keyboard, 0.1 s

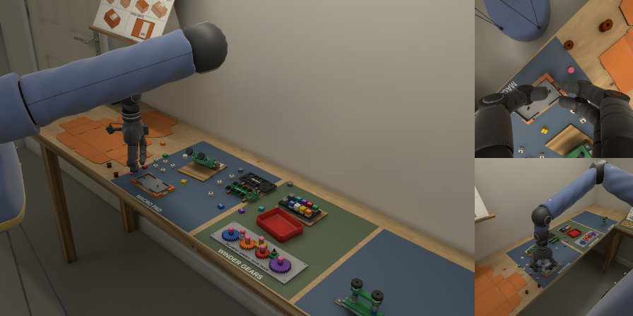R -330 845 1452, 1 100 0, -1 0 100, 17, tips 0 -21 158, 15 19 160, -15 19 160. Base. Camera 1699, 1 49 87, 100 -1 0

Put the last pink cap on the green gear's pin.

> a11 f6 w11 x1
